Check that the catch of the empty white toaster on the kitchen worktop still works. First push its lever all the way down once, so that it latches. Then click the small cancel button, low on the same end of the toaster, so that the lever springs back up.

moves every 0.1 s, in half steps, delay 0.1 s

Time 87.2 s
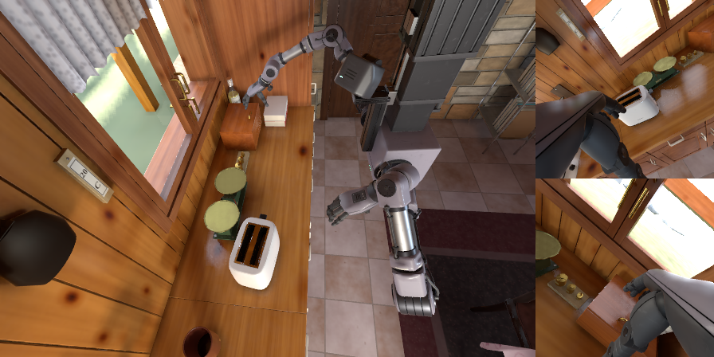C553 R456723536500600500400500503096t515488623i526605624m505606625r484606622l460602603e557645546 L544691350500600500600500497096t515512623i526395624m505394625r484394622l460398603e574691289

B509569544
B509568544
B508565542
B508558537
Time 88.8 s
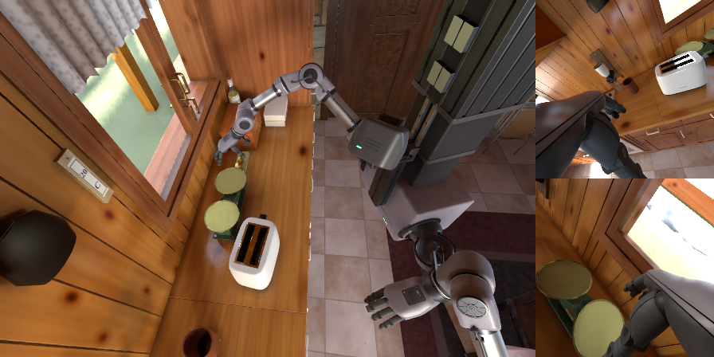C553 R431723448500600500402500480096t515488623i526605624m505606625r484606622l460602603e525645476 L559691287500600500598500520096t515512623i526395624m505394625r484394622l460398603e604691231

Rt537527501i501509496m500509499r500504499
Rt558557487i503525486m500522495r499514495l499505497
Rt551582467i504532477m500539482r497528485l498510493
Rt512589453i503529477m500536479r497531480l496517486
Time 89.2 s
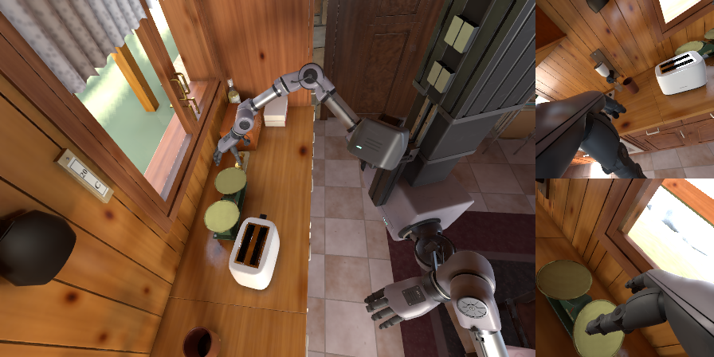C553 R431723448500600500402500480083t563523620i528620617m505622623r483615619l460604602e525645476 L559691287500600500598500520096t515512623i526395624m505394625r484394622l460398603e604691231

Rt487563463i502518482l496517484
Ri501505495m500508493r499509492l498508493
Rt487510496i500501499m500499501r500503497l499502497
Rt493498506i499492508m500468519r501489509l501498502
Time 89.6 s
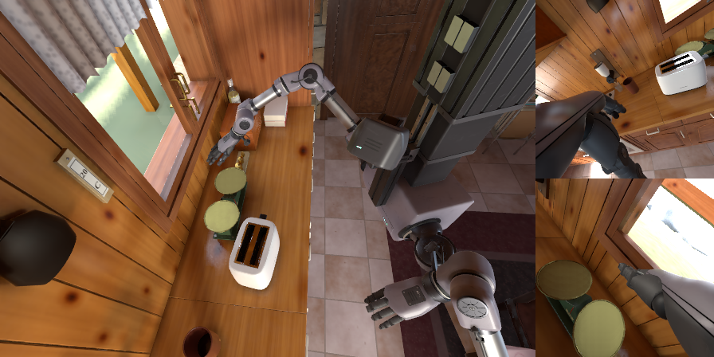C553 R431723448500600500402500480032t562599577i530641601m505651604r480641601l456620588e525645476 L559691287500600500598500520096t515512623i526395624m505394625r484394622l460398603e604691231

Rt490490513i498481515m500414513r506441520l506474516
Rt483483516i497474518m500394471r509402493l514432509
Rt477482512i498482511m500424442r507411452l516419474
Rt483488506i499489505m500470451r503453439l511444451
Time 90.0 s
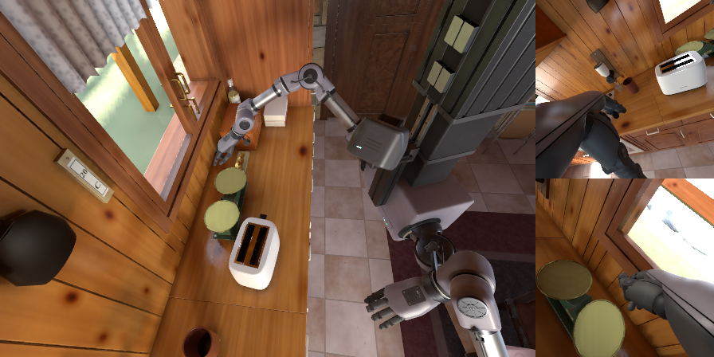C553 R431723448500600500402500480000t548588591i527619617m505551603r488562613l466573605e525645476 L559691287500600500598500520096t515512623i526395624m505394625r484394622l460398603e604691231

Ri499493503m500497480
Rt497496502m500500493
Rt498498501m500501495r500501496l500501495
R501500502
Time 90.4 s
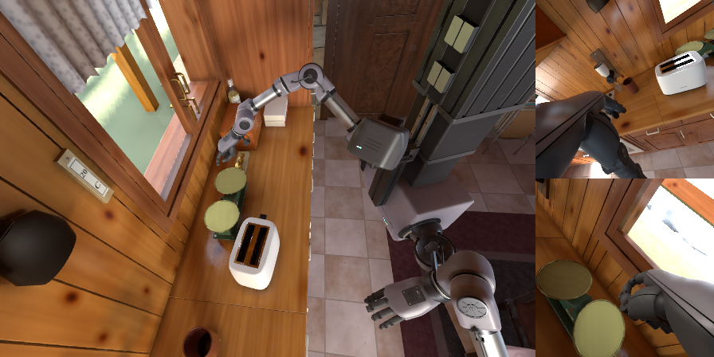C553 R431723448500600500402500480000t534579595i526610621m505540567r489537560l473536556e525645476 L559691287500600500598500520096t515512623i526395624m505394625r484394622l460398603e604691231

R507504505t499500499
R515510511499498498500
R524518519499494496500
R534524523499492496500
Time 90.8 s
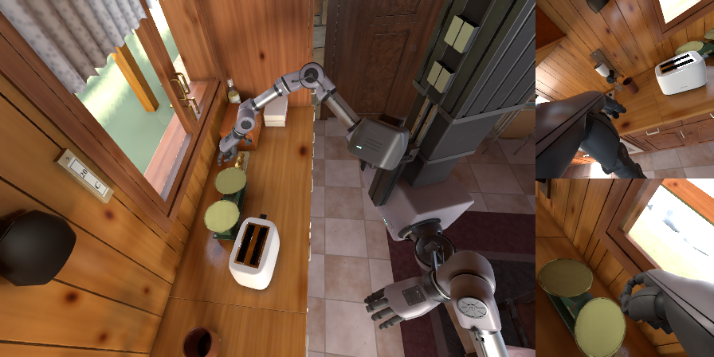C553 R433725449501600500402501479000t533578594i526610621m505540564r489538558l473536554e526646478 L559691287500600500598500520096t515512623i526395624m505394625r484394622l460398603e604691231

R544530525499492496500
R552538526496490495500
R560544522495486494500
R564550515496482495500
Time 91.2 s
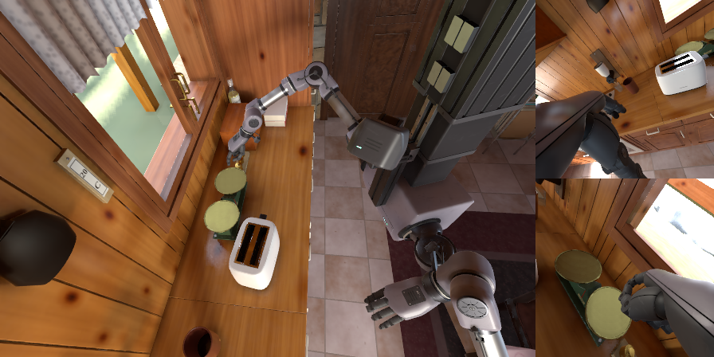C553 R442731455504600498404503472000t533578594i526610621m505540564r489538558l473536554e532652488 L559691287500600500598500520096t515512623i526395624m505394625r484394622l460398603e604691231

R566554506495480497500
R567558494494476500500
R566558482494474502500
R563556469494472505500
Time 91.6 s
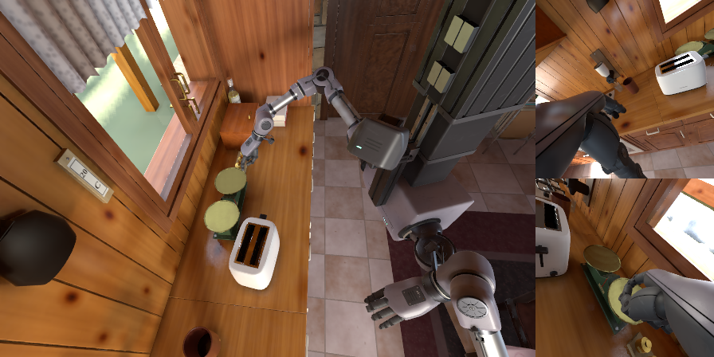C553 R456743455505600495410502457000t533578594i526610621m505540564r489538558l473536554e542668501 L559691287500600500598500520096t515512623i526395624m505394625r484394622l460398603e604691231

R557552455492472509500
R552546444492470512500
R544540435493470517500e529628512
R534530427494472521500e523630499
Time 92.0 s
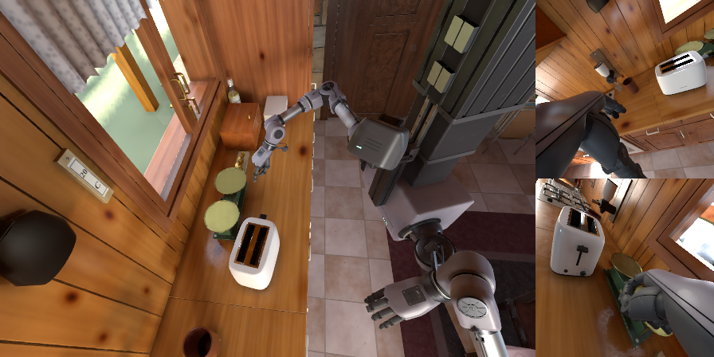C553 R467753445499600490421493439000t533578594i526610621m505540564r489538558l473536554e550691509 L559691287500600500598500520096t515512623i526395624m505394625r484394622l460398603e604691231

R526520421494474524500
R519510419494476524500
R513502422496480525500
R508496424496484525500
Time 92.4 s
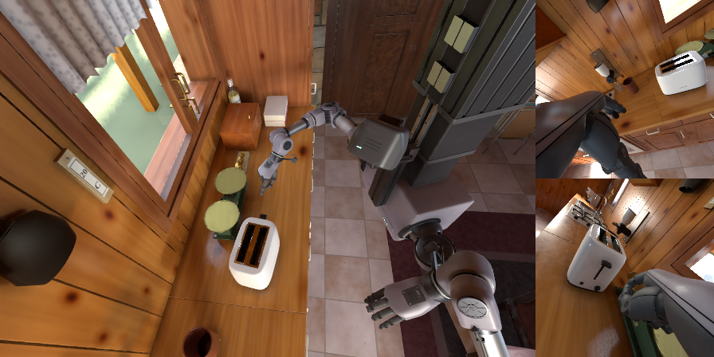C553 R472757428484598485435478427000t533578594i526610621m505540564r489538558l473536554e554718507 L559691287500600500598500520096t515512623i526395624m505394625r484394622l460398603e604691231

R504490429496486525500
R501484438496488522500
R502482448497490521500
R501482456497492518500
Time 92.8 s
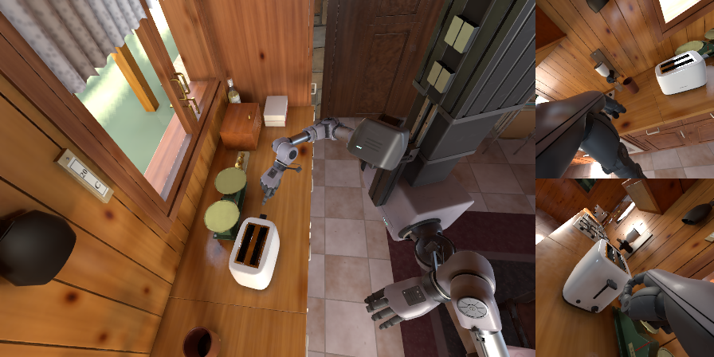C553 R472754414469593480448466422000t533578594i526610621m505540564r489538558l473536554e553736498 L559691287500600500598500520096t515512623i526395624m505394625r484394622l460398603e604691231

R499486466498496513500
R499490477498498510500
R498494489
R500498497
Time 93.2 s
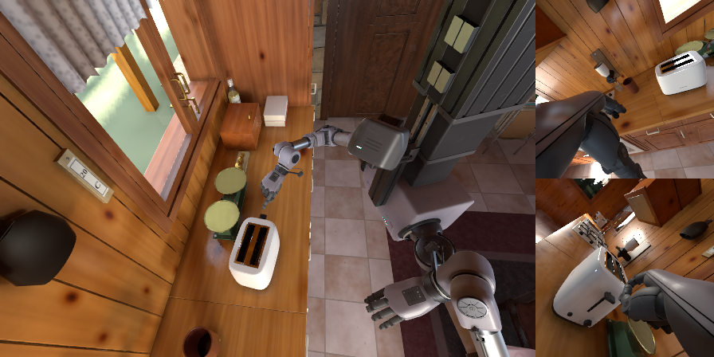C553 R472752407461589478454460421000t533578594i526610621m505540564r489538558l473536554e552744493 L559691287500600500598500520096t515512623i526395624m505394625r484394622l460398603e604691231

hold
hold
R497514497
R495526494
R495536488
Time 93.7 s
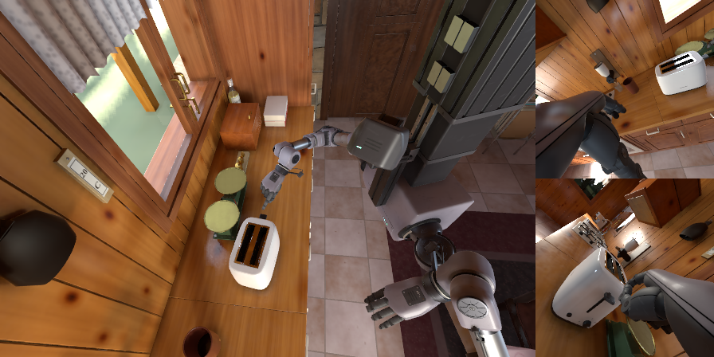C553 R471752407461589478454460421000t533578594i526610621m505540564r489538558l473536554e552745492 L559691287500600500598500520096t515512623i526395624m505394625r484394622l460398603e604691231

R495542488
R496544493
R497544497
R500546500
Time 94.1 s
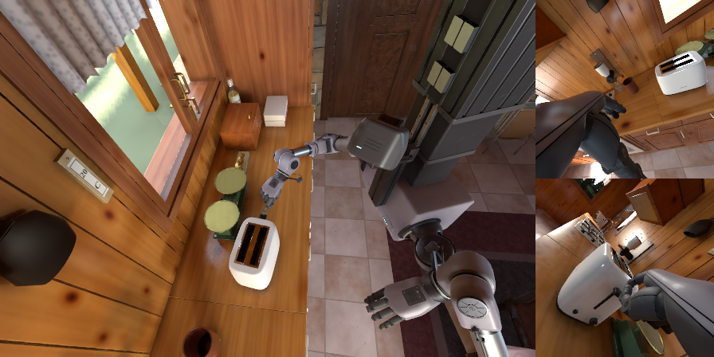C553 R471760405461589478454460421000t533578594i526610621m505540564r489538558l473536554e555753486 L559691287500600500598500520096t515512623i526395624m505394625r484394622l460398603e604691231

R500546500
R500548500
R502552499
R502554499
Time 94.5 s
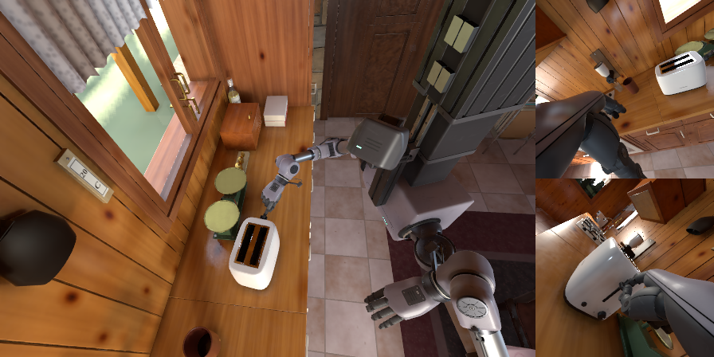C553 R470769405460589477454459421000t533578594i527613620m505540564r489538558l473536554e559758482 L559691287500600500598500520096t515512623i526395624m505394625r484394622l460398603e604691231

R502552499
R500552500
R502548499
R502544499
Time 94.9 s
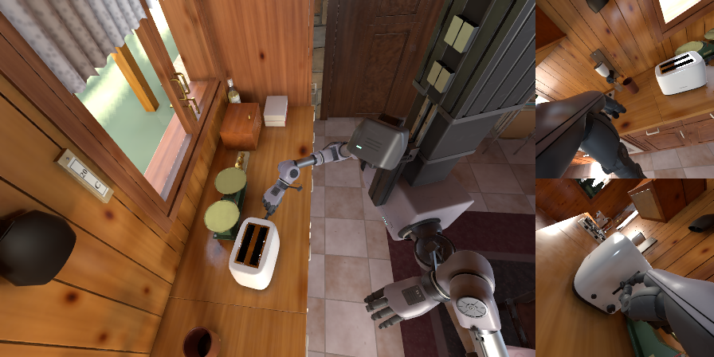C553 R470778405460588476454458422000t533578594i527615619m505540564r489538558l473536554e564762478 L559691287500600500598500520096t515512623i526395624m505394625r484394622l460398603e604691231

R502538499
R500522497506498498500i499493503
Ri499494503
hold
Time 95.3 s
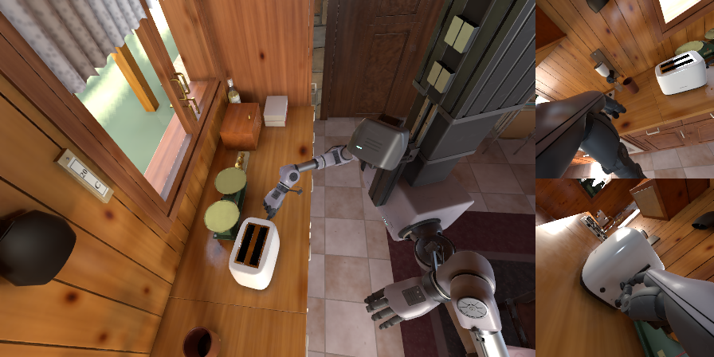C553 R470784405460589476454458421000t533578594i527614619m505540564r489538558l473536554e566765475 L559691287500600500598500520096t515512623i526395624m505394625r484394622l460398603e604691231

R500508500i499492504
Ri499491504
R500506500
R504492499i499490504
R511480501i499490503
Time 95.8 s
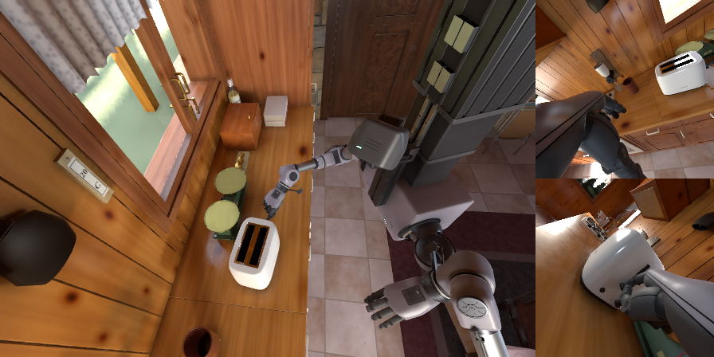C553 R470783405460589476455458421000t533578594i527613621m505540564r489538558l473536554e566765475 L559691287500600500598500520096t515512623i526395624m505394625r484394622l460398603e604691231

R528486499i499491503
R541502498i499493502
R537530497i500498501
R524554497i500503499
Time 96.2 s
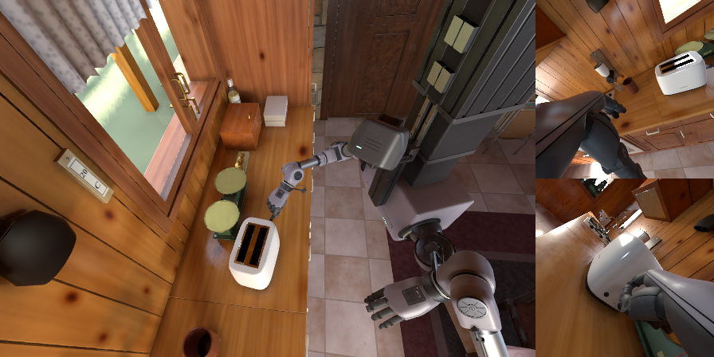C553 R477782404461589478454460421000t533578594i526602624m505540564r489538558l473536554e568762479 L559691287500600500598500520096t515512623i526395624m505394625r484394622l460398603e604691231

R507560499i501507497
R496556498i501507497
R492542499
R492526499
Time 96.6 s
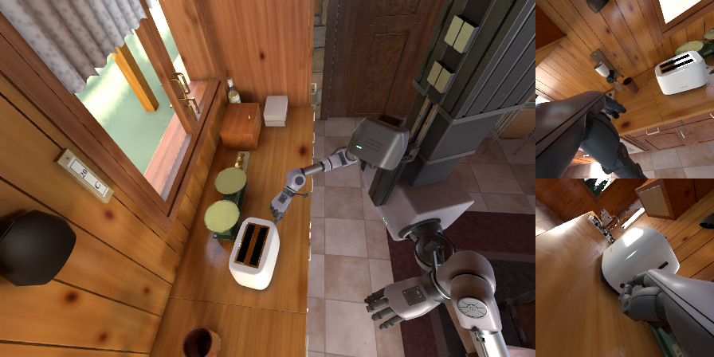C553 R478794404461589478454460420000t533578594i526609622m505540564r489538558l473536554e574766474 L559691287500600500598500520096t515512623i526395624m505394625r484394622l460398603e604691231

R496512501
R497504500
hold
hold
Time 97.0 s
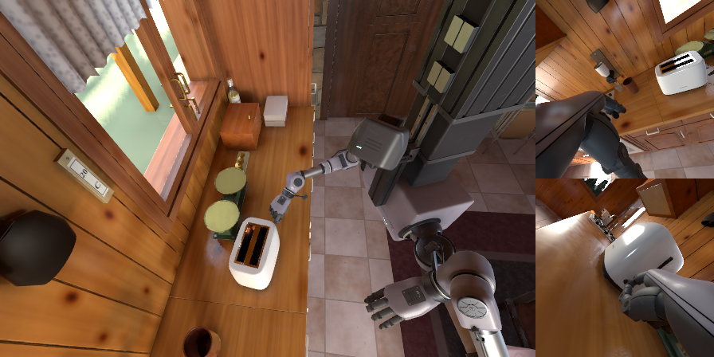C553 R477797404461589478454460420000t533578594i526610621m505540564r489538558l473536554e575768471 L559691287500600500598500520096t515512623i526395624m505394625r484394622l460398603e604691231

R499498493
R495498486500502500500
R494498484
R497498487
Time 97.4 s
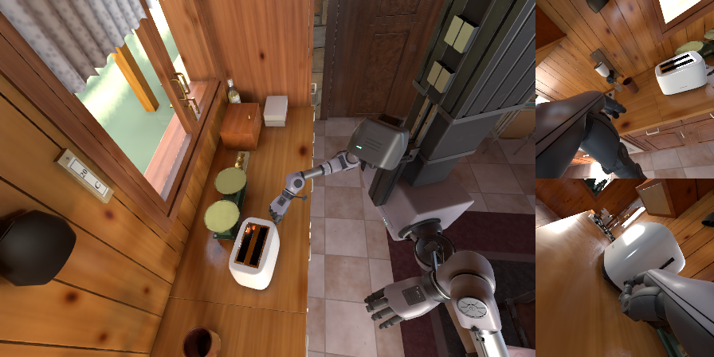C553 R476796402461589478454460421000t533578594i526610621m505540564r489538558l473536554e575769470 L559691287500600500598500520096t515512623i526395624m505394625r484394622l460398603e604691231

R498500491
R498500491
Ri500504499
R499502496
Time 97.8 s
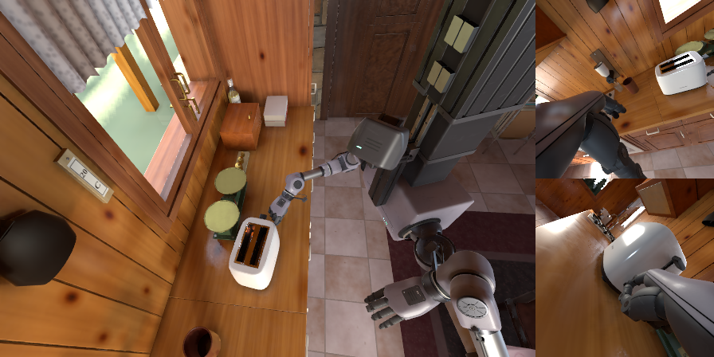C553 R476796401461589478453460421000t533578594i526606623m505540564r489538558l473536554e574770468 L559691287500600500598500520096t515512623i526395624m505394625r484394622l460398603e604691231

Ri501506498
R499502496
R500502497500500500500i501507497
R502502509i501508497
R504500523i501509497
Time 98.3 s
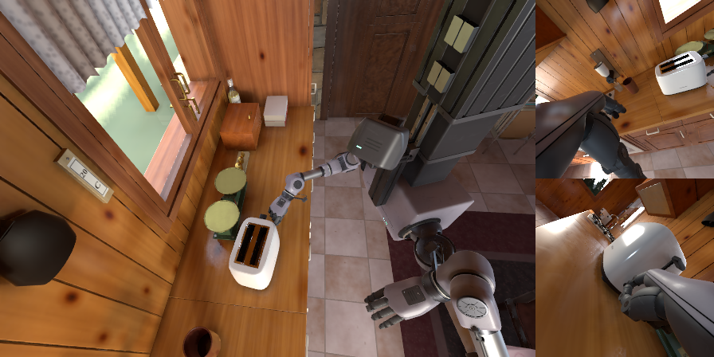C553 R476796401461589478453460421000t533578594i526606623m505540564r489538558l473536554e574770467 L559691287500600500598500520096t515512623i526395624m505394625r484394622l460398603e604691231

R500494540i501509497
R491490553i500502499
R481480572i500497501
R477468586i500495502
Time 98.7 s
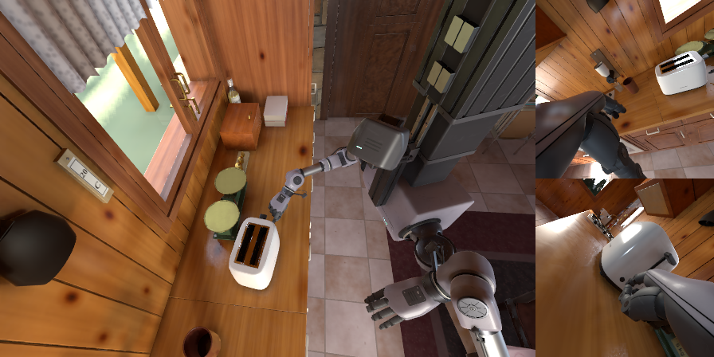C553 R476795408461589478454460421000t533578594i527615620m505540564r489538558l473536554e574765475 L559691287500600500598500520096t515512623i526395624m505394625r484394622l460398603e604691231

R476452591
R479444579
R485450556
R491464535
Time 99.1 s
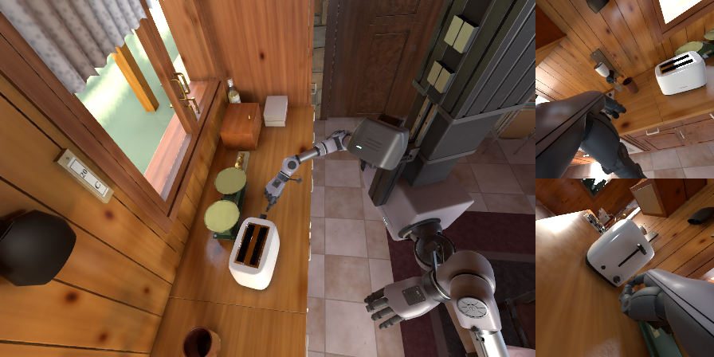C553 R471786426461589478454460421000t533578594i526610621m505540564r489538558l473536554e569750492 L559691287500600500598500520096t515512623i526395624m505394625r484394622l460398603e604691231

R495482515
R498494504
hold
hold
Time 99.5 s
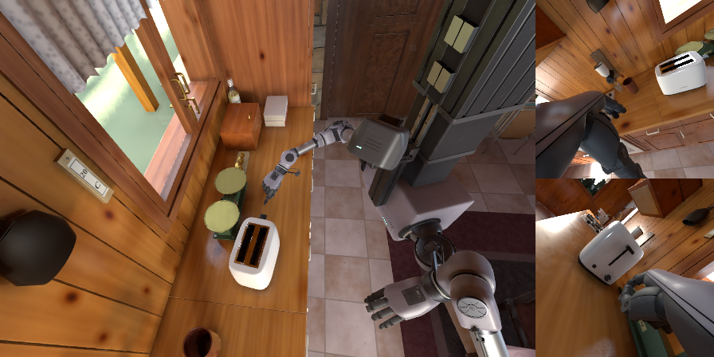C553 R470781430461589478453460421000t533578594i526610622m505540564r489538558l473536554e568742498 L559691287500600500598500520096t515512623i526395624m505394625r484394622l460398603e604691231

hold
hold
hold
hold
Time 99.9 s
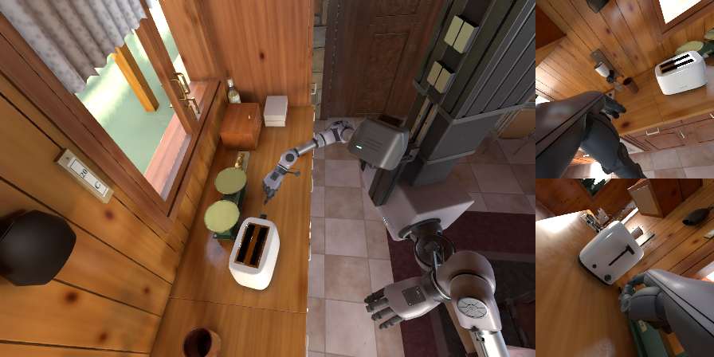C553 R470781430461589478453460421000t533578594i526610622m505540564r489538558l473536554e568742498 L559691287500600500598500520096t515512623i526395624m505394625r484394622l460398603e604691231

hold
hold
hold
hold
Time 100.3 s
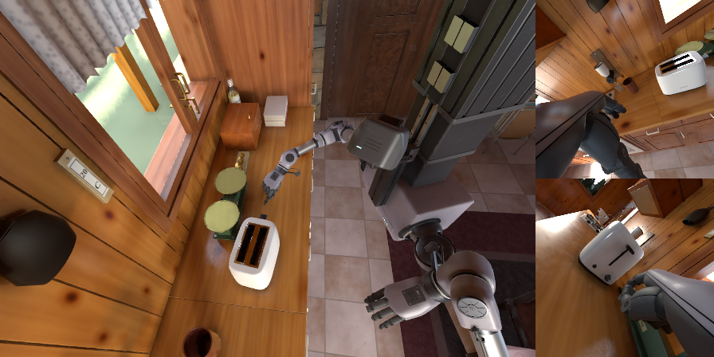C553 R470781430461589478453460421000t533578594i526610622m505540564r489538558l473536554e568742498 L559691287500600500598500520096t515512623i526395624m505394625r484394622l460398603e604691231

done
